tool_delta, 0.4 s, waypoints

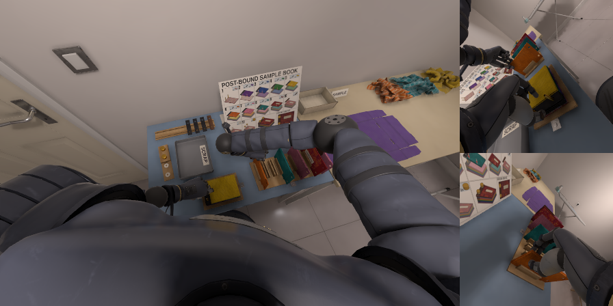R 122 630 304, 20 98 -4, 95 -19 26, 17, tips 15 31 124, 23 62 125, 6 63 125, -9 40 66, -21 39 59. L -107 678 151, 16 96 22, -94 21 -26, 18, tips 15 -24 124, 15 -71 125, 7 -43 68, -10 -41 61, -21 -41 55. Base. Head 13 63. Camera 735, 0 89 45, 100 0 0

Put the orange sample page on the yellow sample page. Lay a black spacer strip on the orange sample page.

R500500500500500500499t500500500i500501500m501500500r500500500l500500500 L449492477488499497501t500501500i500500500m500500506r500500503l500500502 B500500500
